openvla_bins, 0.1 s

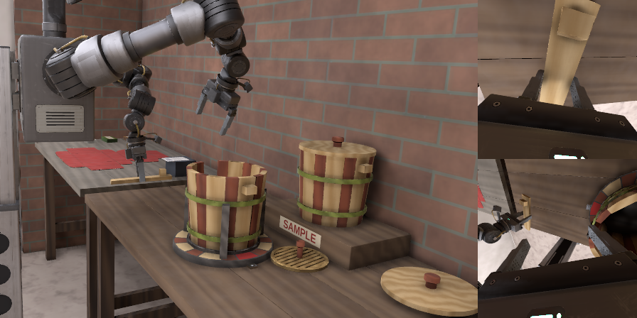R -88 -121 1464, -37 80 47, 66 59 -47, 110. L -364 69 1726, 11 99 13, 33 9 -94, 49. Base. Camera 1311, 6 -98 -20

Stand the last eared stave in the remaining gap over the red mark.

132 122 138 135 128 138 254 145 118 119 121 152 118 90 128 128 128
